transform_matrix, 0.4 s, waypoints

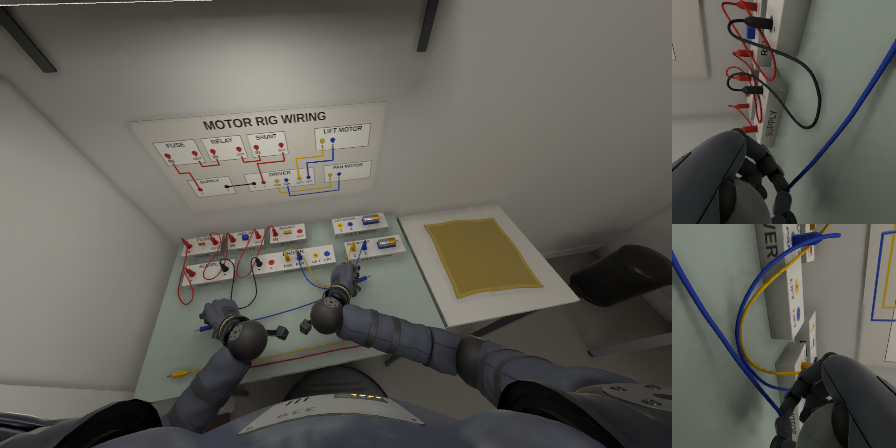R 411 -77 39, 23 -67 -71, 95 32 0, 0, tips 17 39 108, 19 53 109, 6 44 67, -10 41 60, -21 40 54. L 298 315 39, -18 68 -71, -97 -26 0, 0, tips 17 -40 107, 19 -52 108, 7 -44 63, -10 -41 57, -22 -42 52. Base. Camera 126 -3 677, 62 -2 -78, -4 -100 0
right matrix: -0.227 0.947 0.226 0.411 0.671 0.320 -0.669 -0.077 -0.706 0.000 -0.708 0.039; gripper: 0.000; thumb: 0.017 0.039 0.108; index: 0.019 0.053 0.109; middle: 0.006 0.044 0.067; ring: -0.010 0.041 0.060; little: -0.021 0.040 0.054
left matrix: 0.182 -0.967 -0.179 0.298 -0.686 -0.255 0.681 0.315 -0.704 -0.001 -0.710 0.039; gripper: 0.000; thumb: 0.017 -0.040 0.107; index: 0.019 -0.052 0.108; middle: 0.007 -0.044 0.063; ring: -0.010 -0.041 0.057; little: -0.022 -0.042 0.052
base: 0.000 0.000 0.000

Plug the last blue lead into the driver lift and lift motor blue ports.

right matrix: -0.240 0.953 0.184 0.427 0.783 0.302 -0.544 -0.083 -0.574 0.013 -0.819 0.061; thumb: 0.018 0.048 0.103; index: 0.021 0.045 0.104; middle: 0.006 0.044 0.064; ring: -0.010 0.043 0.057; little: -0.021 0.041 0.052
left matrix: 0.088 -0.985 -0.148 0.324 -0.816 -0.156 0.557 0.287 -0.571 0.072 -0.817 0.062; gripper: 0.001; thumb: 0.020 -0.056 0.096; index: 0.022 -0.037 0.097; middle: 0.007 -0.045 0.063; ring: -0.011 -0.043 0.056; little: -0.021 -0.041 0.052
base: 0.000 0.000 -0.001
